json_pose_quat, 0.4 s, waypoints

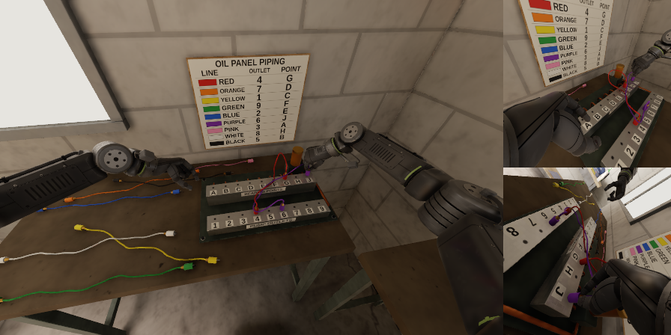R 650 -218 102, 28 -1 -96, 4 100 0, 0, tips 11 32 104, 14 46 106, 6 38 53, -8 36 47, -18 35 43. L 507 177 178, -23 -61 -76, -97 23 11, 17, tips 13 -19 104, 13 -60 106, 5 -37 63, -8 -33 56, -18 -33 50. Base. Head 0 42. Camera 136 2 572, 74 0 -67, 0 -100 0
{"right": {"position": [0.650, -0.218, 0.102], "rotation": [0.141, 0.020, 0.990, -0.001], "gripper": 0.000, "thumb": [0.011, 0.032, 0.104], "index": [0.014, 0.046, 0.106], "middle": [0.006, 0.038, 0.053], "ring": [-0.008, 0.036, 0.047], "little": [-0.018, 0.035, 0.043]}, "left": {"position": [0.507, 0.177, 0.178], "rotation": [0.301, 0.597, -0.724, 0.171], "gripper": 0.017, "thumb": [0.013, -0.019, 0.104], "index": [0.013, -0.060, 0.106], "middle": [0.005, -0.037, 0.063], "ring": [-0.008, -0.033, 0.056], "little": [-0.018, -0.033, 0.050]}, "base": [0.000, 0.000, 0.000], "head": [0.001, 0.733]}

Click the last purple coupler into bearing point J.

{"right": {"position": [0.650, -0.220, 0.092], "rotation": [0.138, 0.020, 0.990, -0.003], "thumb": [0.015, 0.050, 0.097], "index": [0.017, 0.027, 0.098], "middle": [0.006, 0.037, 0.054], "ring": [-0.009, 0.036, 0.047], "little": [-0.018, 0.034, 0.044]}, "left": {"position": [0.508, 0.176, 0.178], "rotation": [0.301, 0.597, -0.724, 0.170], "index": [0.012, -0.060, 0.106]}, "base": [0.000, 0.001, 0.000]}
